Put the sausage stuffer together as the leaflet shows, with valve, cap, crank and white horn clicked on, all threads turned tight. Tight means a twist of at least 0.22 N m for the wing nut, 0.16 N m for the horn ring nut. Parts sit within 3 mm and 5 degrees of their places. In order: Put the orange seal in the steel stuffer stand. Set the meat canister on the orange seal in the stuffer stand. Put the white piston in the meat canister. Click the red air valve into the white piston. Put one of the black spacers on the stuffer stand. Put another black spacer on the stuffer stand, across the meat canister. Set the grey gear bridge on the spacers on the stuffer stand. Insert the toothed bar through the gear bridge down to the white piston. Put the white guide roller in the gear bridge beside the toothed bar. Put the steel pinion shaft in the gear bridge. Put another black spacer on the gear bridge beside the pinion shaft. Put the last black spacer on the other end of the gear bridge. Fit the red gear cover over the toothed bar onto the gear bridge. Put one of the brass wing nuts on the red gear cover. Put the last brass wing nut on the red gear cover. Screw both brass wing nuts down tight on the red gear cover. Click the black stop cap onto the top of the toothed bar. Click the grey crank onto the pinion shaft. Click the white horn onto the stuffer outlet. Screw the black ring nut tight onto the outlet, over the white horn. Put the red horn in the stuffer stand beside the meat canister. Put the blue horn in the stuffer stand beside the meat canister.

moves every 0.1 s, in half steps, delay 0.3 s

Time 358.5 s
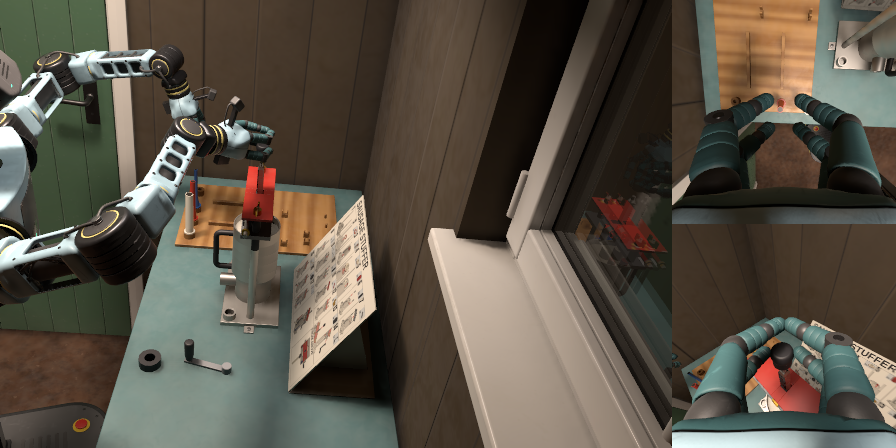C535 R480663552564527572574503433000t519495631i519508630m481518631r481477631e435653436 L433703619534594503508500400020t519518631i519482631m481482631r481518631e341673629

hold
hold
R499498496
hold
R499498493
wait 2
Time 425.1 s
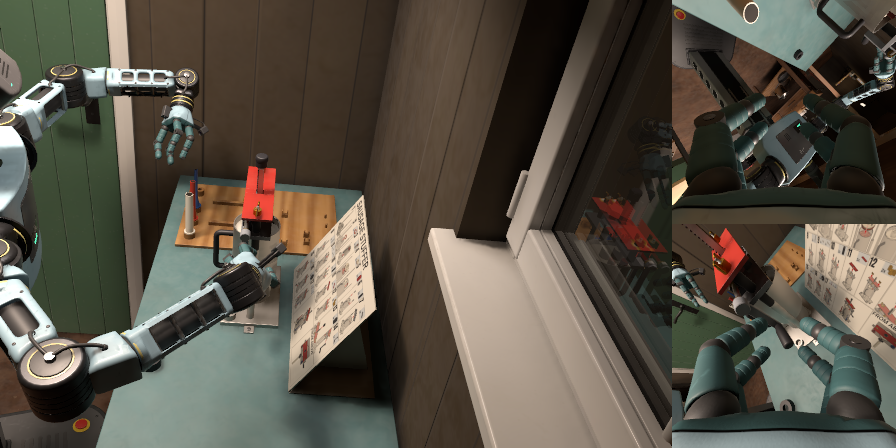C535 R484707496506553584577551462033t518476631i519524631m481524631r481476631e423687399 L417709606497549413569438463038t519527631i519473631m481473631r481527631e345682630

R500512489468486455500 L486520492430484557500
R500508492481492473500 L487520490430486560500
L489520489430488560500
L490522490428490559500
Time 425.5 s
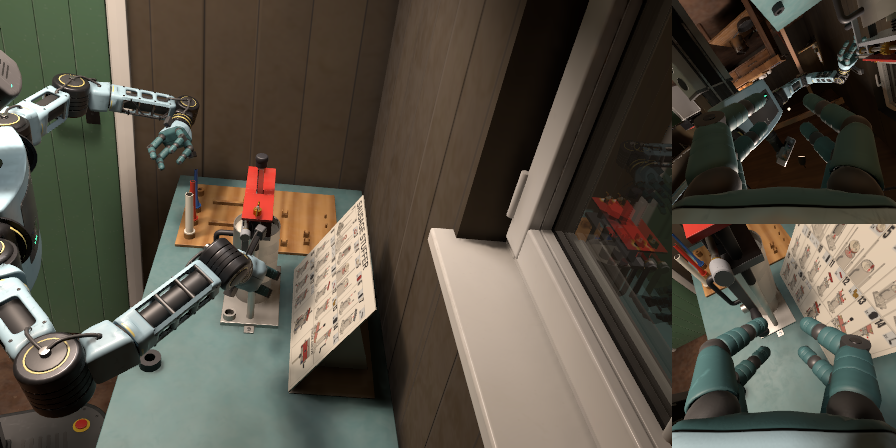C535 R484709494520569570593509464033t518476631i519524631m481524631r481476631e423684399 L415711604499509400589455495038t519527631i519473631m481473631r481527631e347688630

L490524490428492559500
L490524490430494557500
L490524487430498557500
L490524487428500556500e484526496
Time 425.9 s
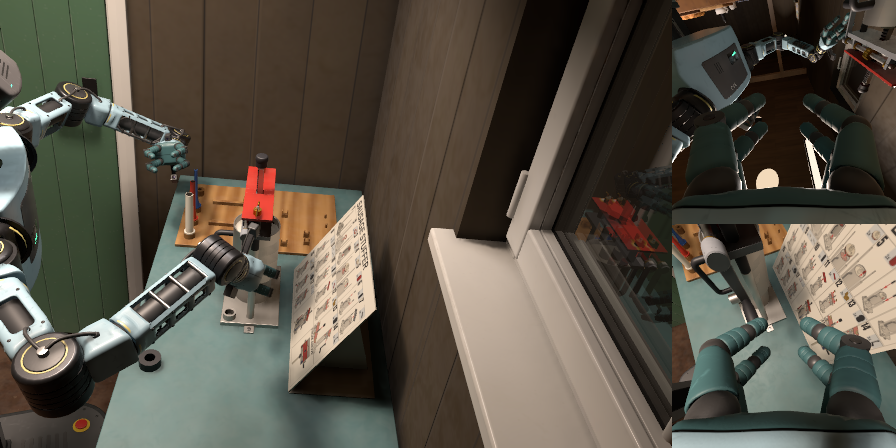C535 R485710493525571566594500466033t518476631i519524631m481524631r481476631e422684399 L414714602509470405599489513038t519527631i519473631m481473631r481527631e346694629

L491524489427502557500e489520497
L493526487426502556500e486518497
L494526489426504556500
L493528487426504553500
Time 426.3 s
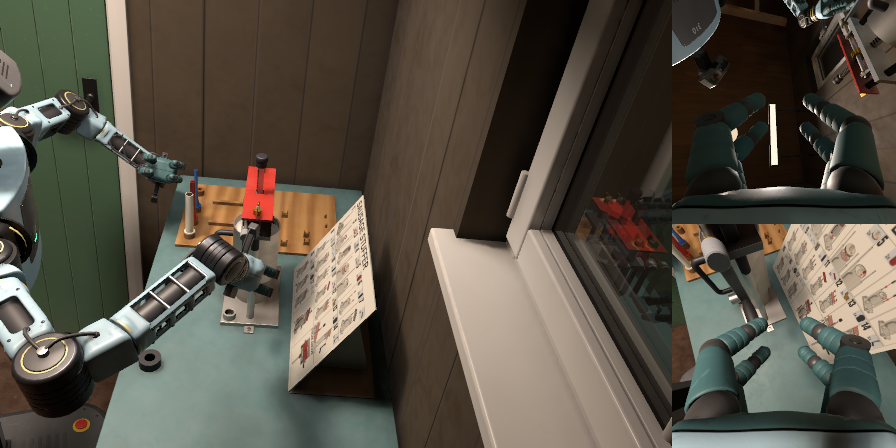C535 R485710493524571566594500466033t518476631i519524631m481524631r481476631e422684399 L413717601526440424596527511038t519527631i519473631m481473631r481527631e343699629

L494528489424506552500
L494530489424508549500
L497530489424508549500
L497530489423508547500
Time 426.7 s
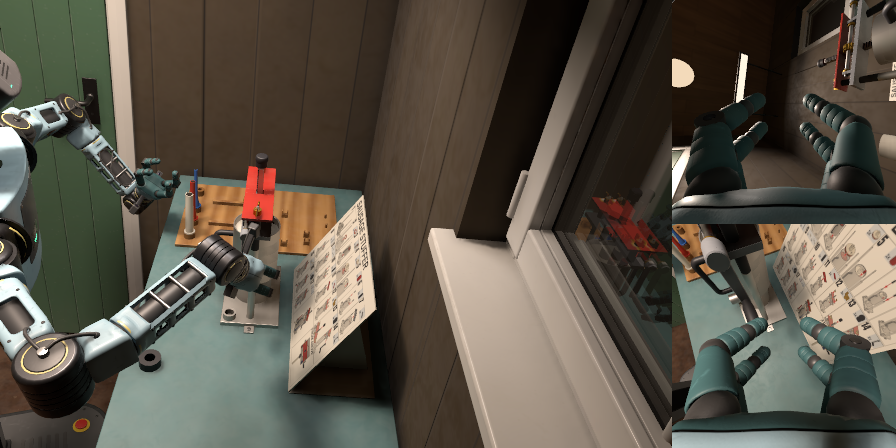C535 R485710493524571566594500466033t518476631i519524631m481524631r481476631e422684399 L413721600546424454582556490038t519527631i519473631m481473631r481527631e341702628

L497532489421508546500
L497534489420508545500
L498534490420508545500e487500499
L500536492420508545500
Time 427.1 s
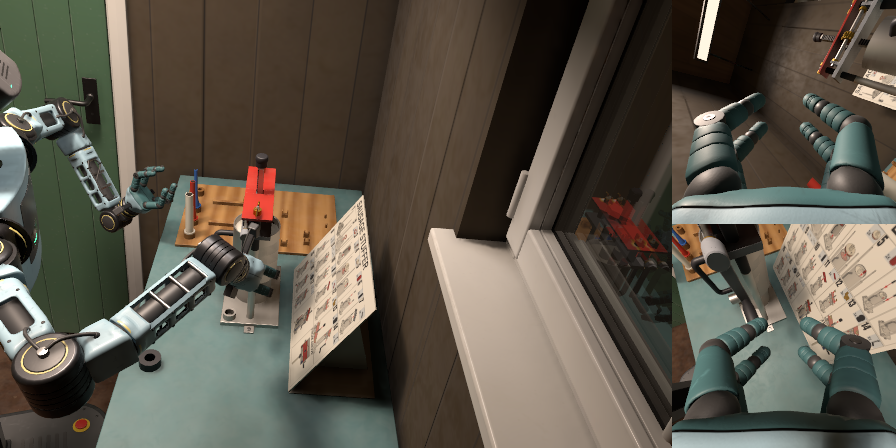C535 R485710493524571566594500466033t518476631i519524631m481524631r481476631e422684399 L413726599566426486564565459038t519527631i519473631m481473631r481527631e337705628

L501538493420508542500
L501540496420506542500
L503542497418506540500
L503546500418504540500
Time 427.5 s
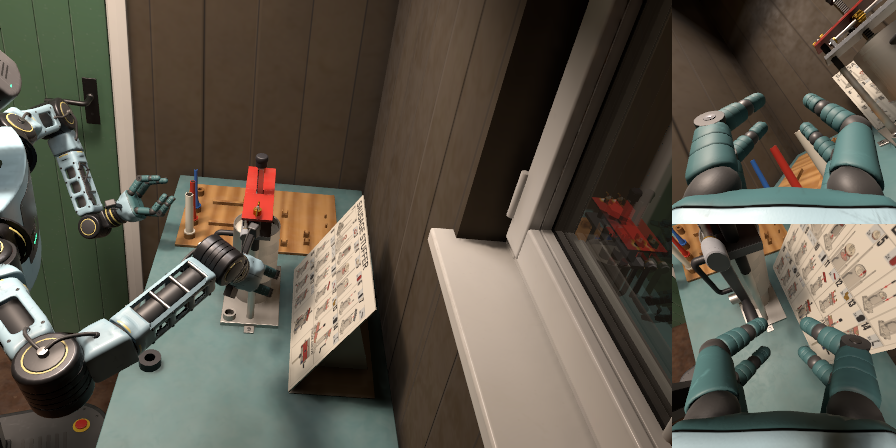C535 R485710493524571566594500466033t518476631i519524631m481524631r481476631e422684399 L414733598583446513546552428038t519527631i519473631m481473631r481527631e335705628

L504548504423504539500
L504548507431504536500
L503536508448504527500
L501522504469502517500
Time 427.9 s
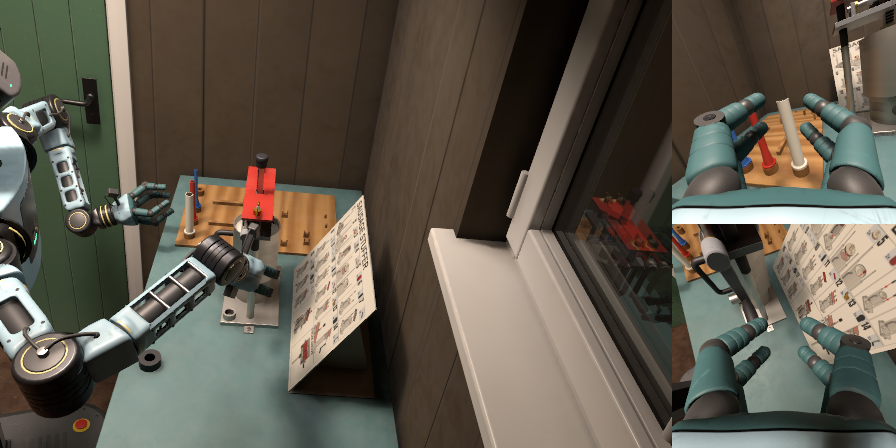C535 R485710493524571566594500466033t518476631i519524631m481524631r481476631e422684399 L415741599593477529534522409038t519527631i519473631m481473631r481527631e331703628

hold
hold
hold
hold
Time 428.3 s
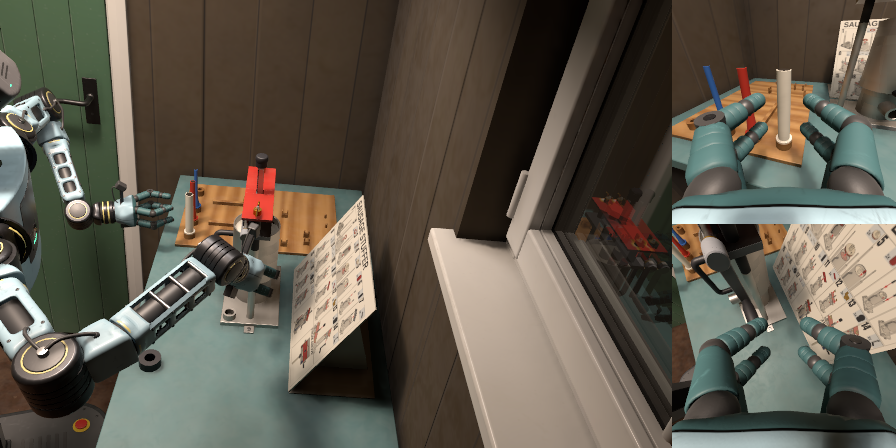C535 R485710493524571566594500466033t518476631i519524631m481524631r481476631e422684399 L416747600595499531531500405038t519527631i519473631m481473631r481527631e326699628

hold
hold
L499500501
hold
L499498501
L499498501
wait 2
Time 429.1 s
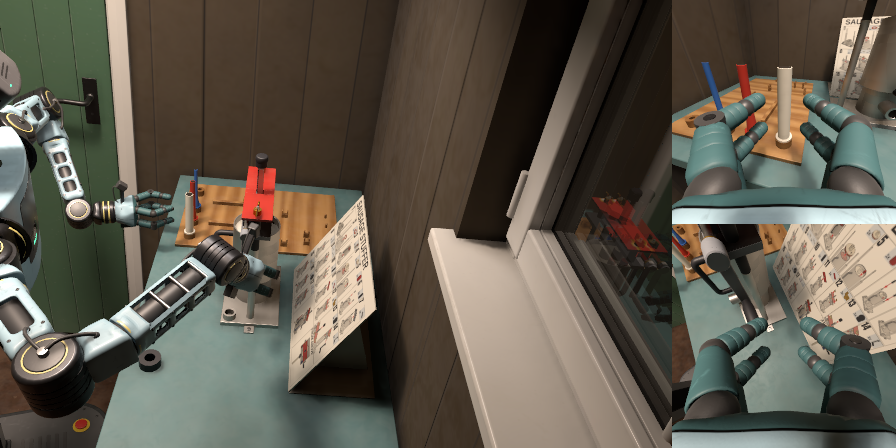C535 R485710493524571566594500466033t518476631i519524631m481524631r481476631e422684399 L416748600595500531531500405038t519527631i519473631m481473631r481527631e326699628

L520498505
L540498511
L551498514
L550500515500502500500
L543498514
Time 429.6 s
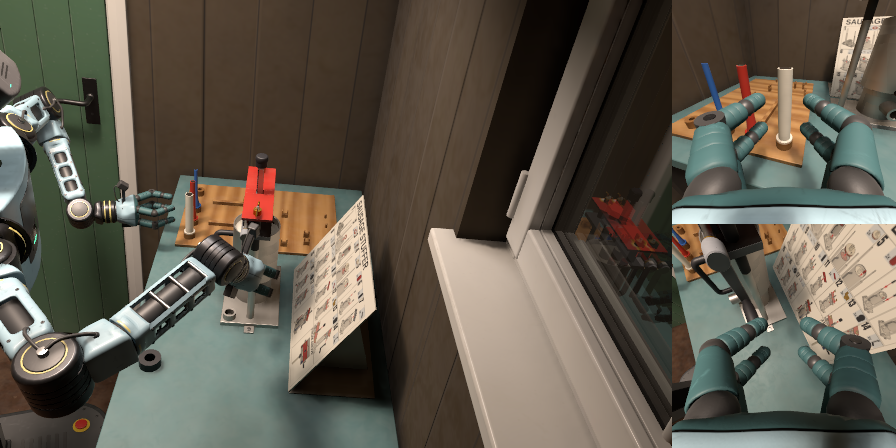C535 R485710493524571566594500466033t518476631i519524631m481524631r481476631e422684399 L417748601595500531531500405038t519527631i519473631m481473631r481527631e326699628

L534498511e524500501
L521498507
hold
hold
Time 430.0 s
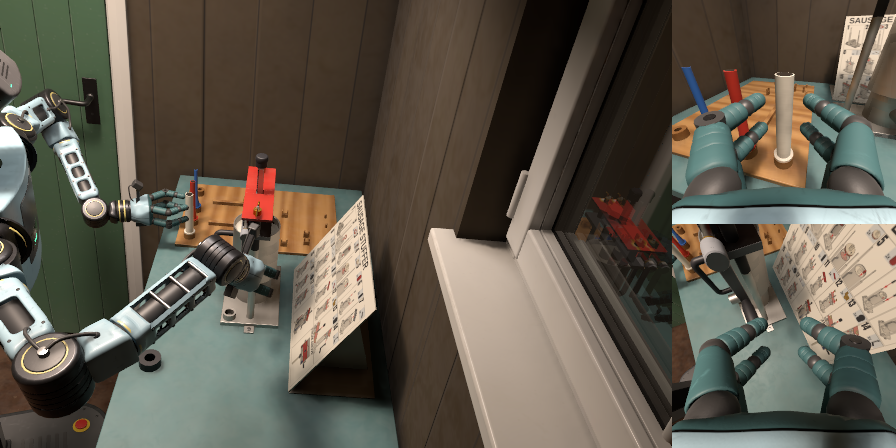C535 R485710493524571566594500466033t518476631i519524631m481524631r481476631e422684399 L426748603595500530530500405038t519527631i519473631m481473631r481527631e330700628

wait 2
Lt500496500i500505500m500506500r500495500
hold
Lt500496500i500505500r500495500
Lt500496500i500505500m500506500r500495500
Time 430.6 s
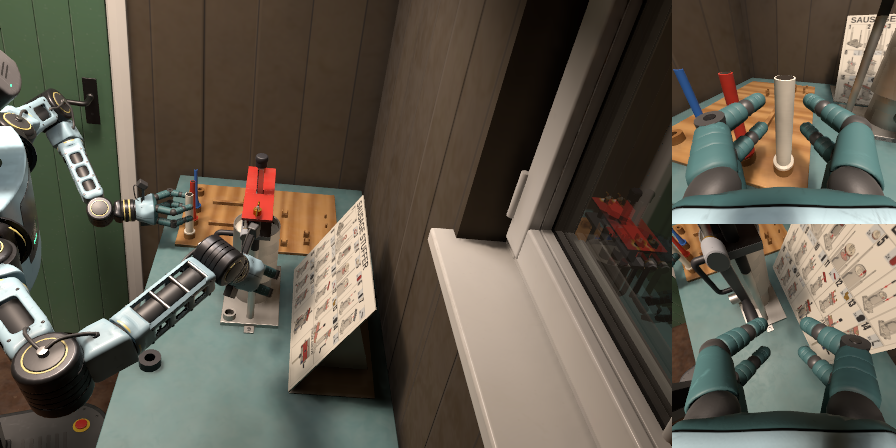C535 R485710493524571566594500466033t518476631i519524631m481524631r481476631e422684399 L428748604595500530530500405038t519527631i519473631m481473631r481527631e332700629

Lt500496500i500505500m500506500r500495500
Lt500496500i500505500m500506500r500495500
Lt500496500i500505500m500506500r500495500
Lt500496500i500505500m500506500r500495500
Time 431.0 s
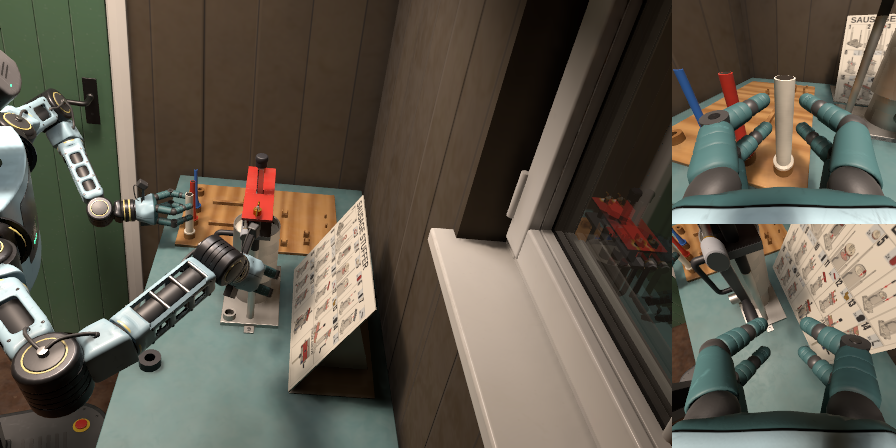C535 R485710493524571566594500466033t518476631i519524631m481524631r481476631e422684399 L428748604595500530530500405028t519523631i519478631m481479631r481522631e332700629

L500498500t500496500i500505500m500501499r500501500
Lt500499500i500501500m500504499r500498499
Lt500491496i500515493m500518492r500483493
Lt500481491i500529484m500531483r500469484
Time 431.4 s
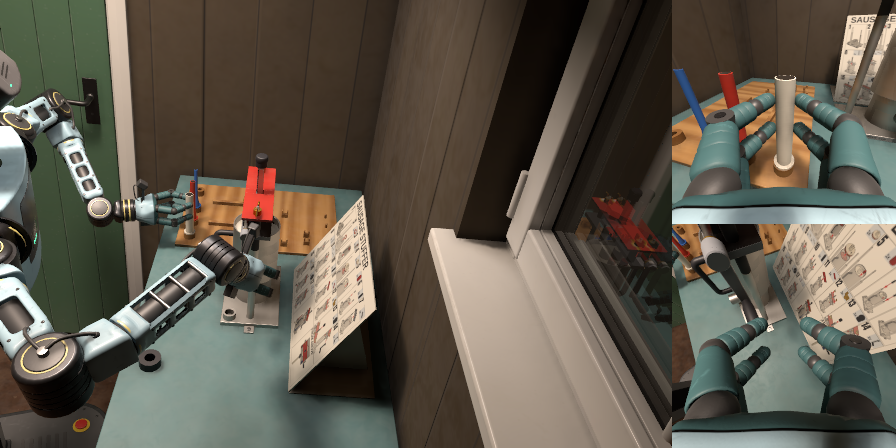C535 R485710493524571566594500466033t518476631i519524631m481524631r481476631e422684399 L428748604595500530530500405018t519518631i519484631m481484632r481518631e332700629

Lt500475487i500536477m500539475r500462477
Lm500538475
L497494500t500477488
L497484500
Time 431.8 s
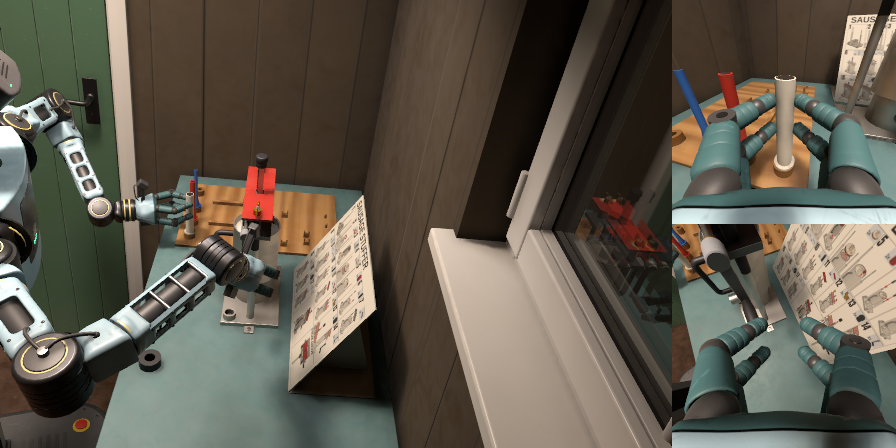C535 R485710493524571566594500466033t518476631i519524631m481524631r481476631e422684399 L428748604595500530530500405014t519516630i519486631m481485631r481516631e332700629

L499470499
L499456499
L499458499
L497470500
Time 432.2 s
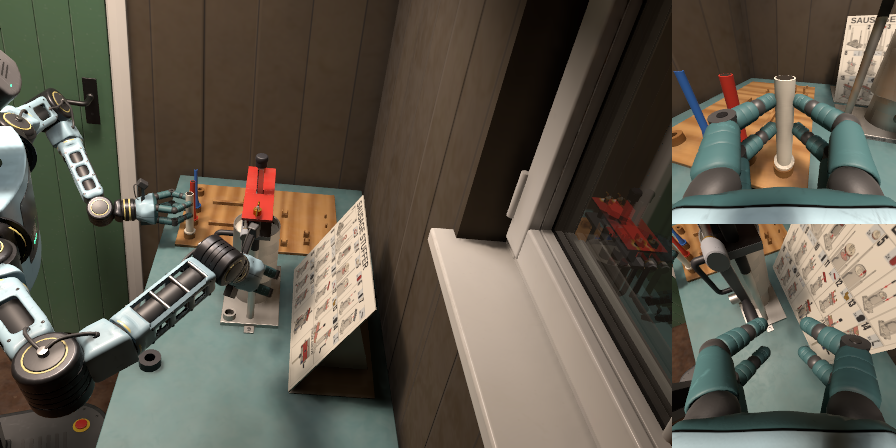C535 R485710493524571566594500466033t518476631i519524631m481524631r481476631e422684399 L428747604595500530530500405013t519515630i519486630m481486631r481516630e332700629

hold
hold
hold
L499500499
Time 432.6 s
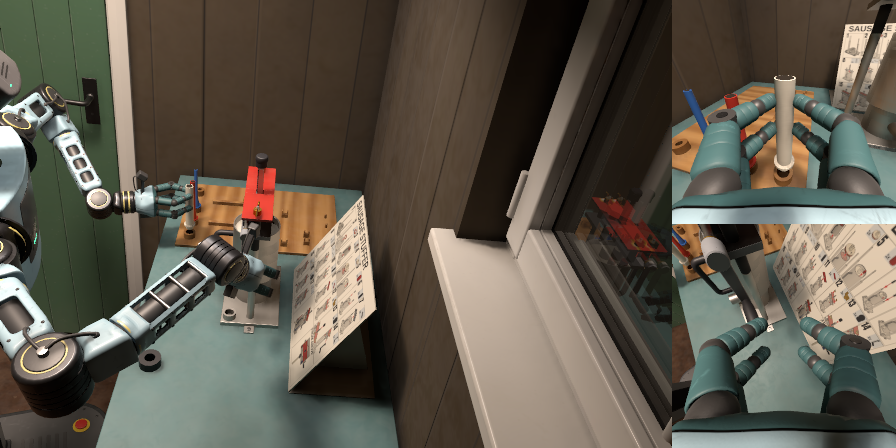C535 R485710493524571566594500466033t518476631i519524631m481524631r481476631e422684399 L428741604595500530530500405013t519515630i519486630m481486631r481516630e329697629

L497500494503502497500
L494502472515514493500
L490504448532528487500
L485510432548544483500
L482514429558554478500
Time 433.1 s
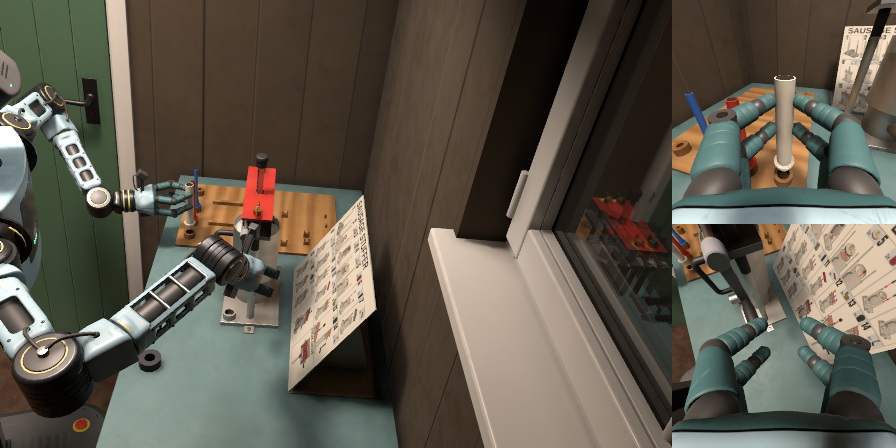C535 R485710493524571566594500466033t518476631i519524631m481524631r481476631e422684399 L428740604595500530530500405013t519515630i519486630m481486631r481516630e328697629

L482520435563560475500
L481524442566562475500
L482528446568564477500
L484528448568564480500t500478490i500535477
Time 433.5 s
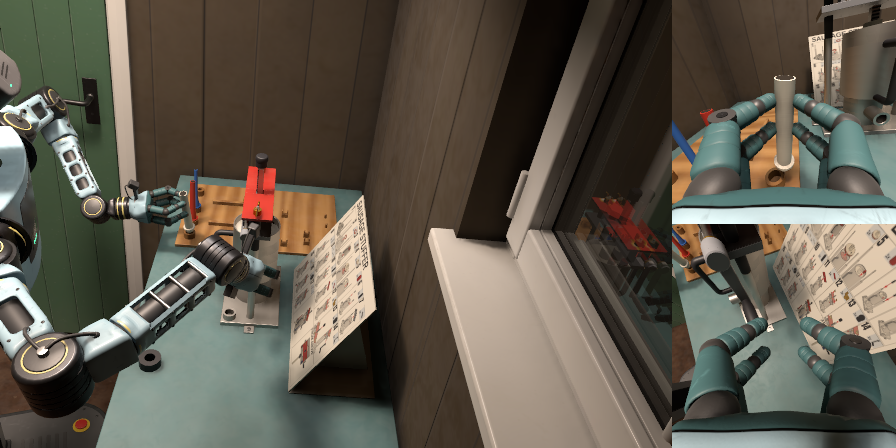C535 R485710493524571566594500466033t518476631i519524631m481524631r481476631e422684399 L427741594599487509511520403013t519515630i519486630m481486631r481516630e329699629

L484530448568564480500
L485530449568564480500e533492504
L488530449566564478500
L491530446566564478500
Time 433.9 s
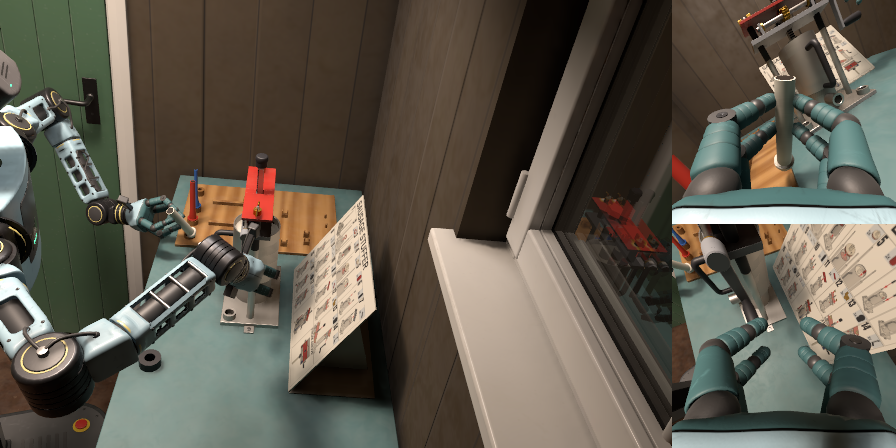C535 R485710493524571566594500466033t518476631i519524631m481524631r481476631e422684399 L424745584592478467484555418013t519515630i519486630m481486631r481516630e330699629

L494530443566564478500
L497530441569564478500e548490500
L501528439569564478500
L505528438569564478500
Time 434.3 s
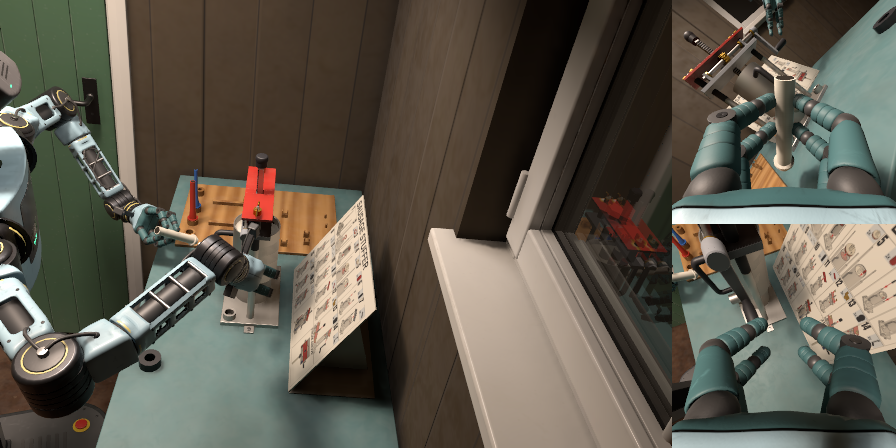C535 R485710493524571566594500466033t518476631i519524631m481524631r481476631e422684399 L421750574571487431470583454013t519515630i519486630m481486631r481516630e336698629

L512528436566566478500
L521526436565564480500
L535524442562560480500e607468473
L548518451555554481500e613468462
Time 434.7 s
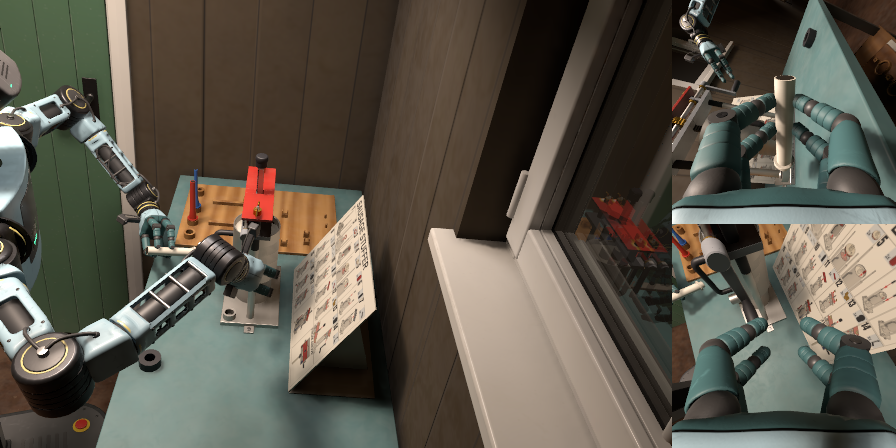C535 R485710493524571566594500466033t518476631i519524631m481524631r481476631e422684399 L421755563541512409472596500013t519515630i519486630m481486631r481516630e345696629

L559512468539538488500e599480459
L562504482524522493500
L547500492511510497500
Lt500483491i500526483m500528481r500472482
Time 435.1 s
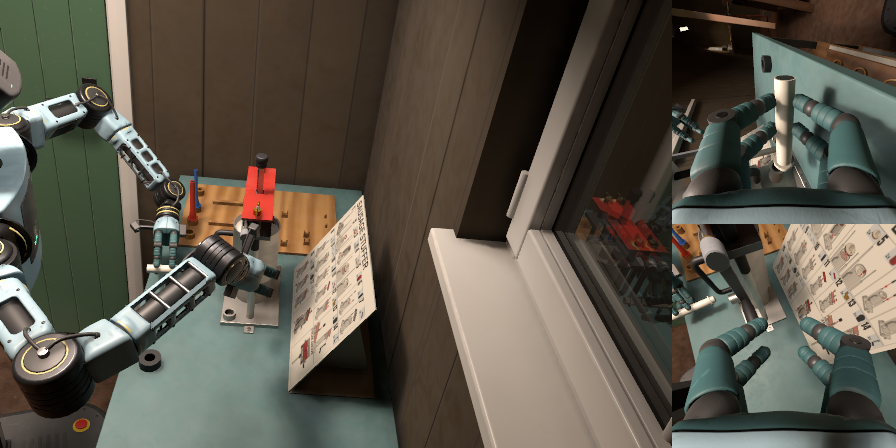C535 R485710493524571566594500466033t518476631i519524631m481524631r481476631e422684399 L425761553511541409491591540013t519515630i519486630m481486631r481516630e362692626

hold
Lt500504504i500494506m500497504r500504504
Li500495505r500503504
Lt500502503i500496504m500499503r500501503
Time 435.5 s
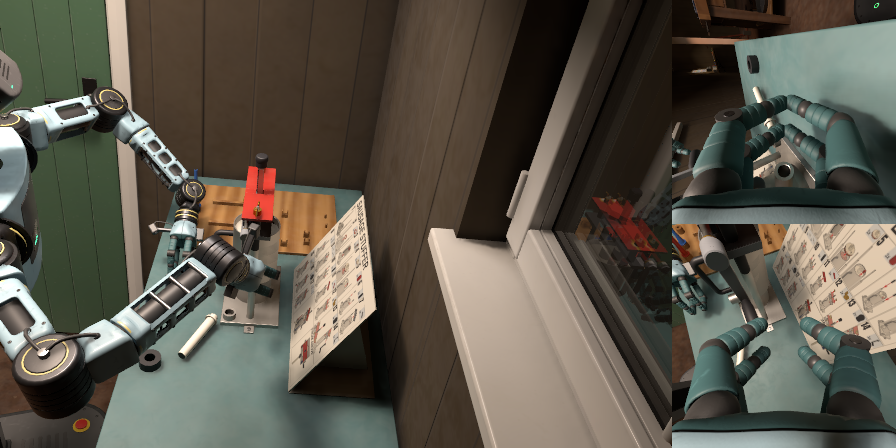C535 R485710493524571566594500466033t518476631i519524631m481524631r481476631e422684399 L433761551503550413498587550000t519507627i519498625m481496627r481506627e372690621

Lt500498501i500501502m500502501r500498501
Lt500496500r500496500
Lt500495500r500496500
Rt500501500i500499500m500499500 Li500502499m500503499r500497499
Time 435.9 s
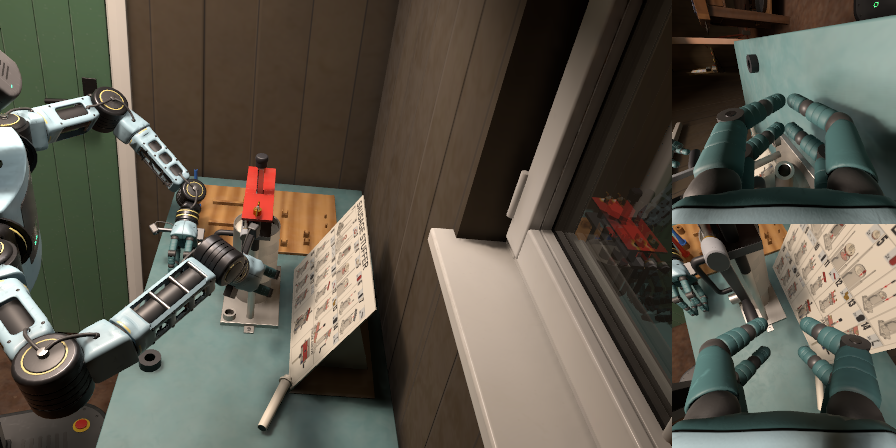C535 R485710493524571566594500466033t518476631i519524631m481524631r481476631e422684399 L434761551503550414498587550001t519511631i519493630m481493631r481509631e372690621

R504514487496498501500t500503499i500495499m500495499r500505499 L497488517501502499500t500489495i500518491m500518491r500483491
R514536469489496503500t500501500i500499500m500499500r500501500 L496474538503506494500r500482491
R526564447477490503500 L495462559508522483500t500496498i500508497m500508497r500492497
R536586429465484505500t500499501 L494454567515542467500t500498499i500505498m500505498r500495498
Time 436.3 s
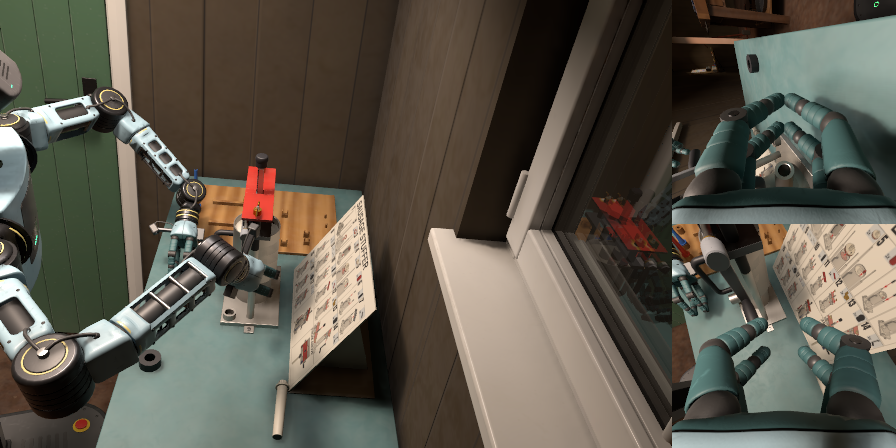C535 R485710493524571566594500466032t518476631i519524631m481524631r481476631e422684399 L434761551503550414498587550000t519507631i519494632m481494632r481507632e372690621

R542600418453478508500 L492454565519560452500t500498499
R544610412445476510500r500499500 L494458558519568443500m500505497
R546612410439474511500 L495464551518572439500t500498498i500505497r500495497
R547612409436474511500 L495468545514574438500
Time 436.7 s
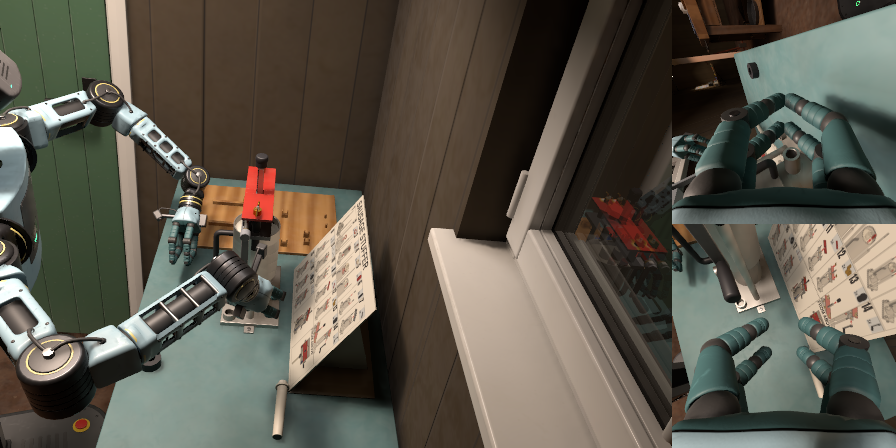C535 R489721484519580558596498472030t518477631i519523631m481523631r481477631e423685400 L433755561497555416515583554000t519507631i519495631m481495632r481507631e370687622

R546610410439474511500 L495470542511574438500t500498499
R544608412444476509500e544514563 L495472540509576439500i500504498
R539596423455482506500e539512558 L495472537508576438500m500505498
R530578437466488503500 L495474534506576439500m500504498r500496498e499480499
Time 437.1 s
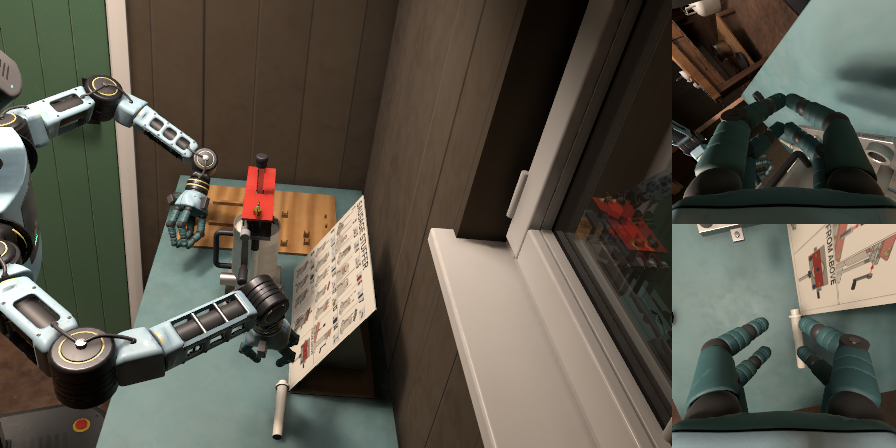C535 R498740469506595531599497488030t518477631i519523631m481523631r481477631e430687407 L432750569486566426562564545000t519508630i519495631m481494631r481507631e370683622

R519550457479492502500 L495474534505576441500
R508526474 L495474534504576442500
R501508490 L495474534504578442500
L495474534504578442500t500498499
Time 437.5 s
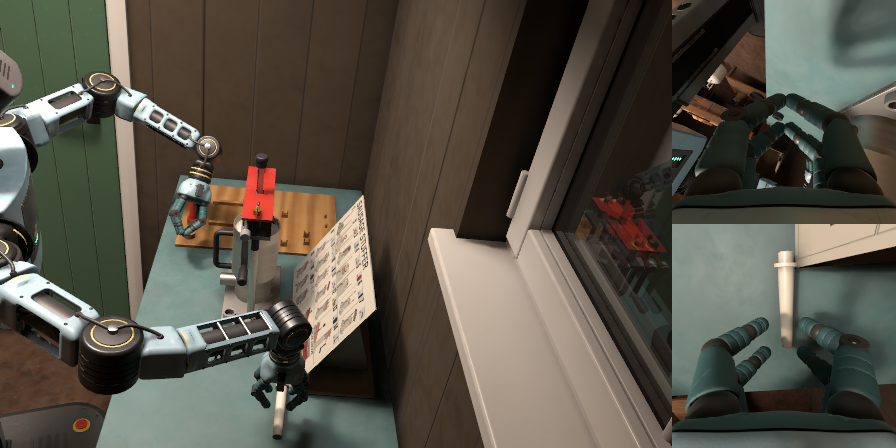C535 R504756456500600508600500498030t518477631i519523631m481523631r481477631e436689416 L431746576481575436593534513000t519508631i519495631m481494631r481507631e369681622

L493474533505578443500
L493474533505578443500
L495474534505578446500
L495474534507580448500i500503498
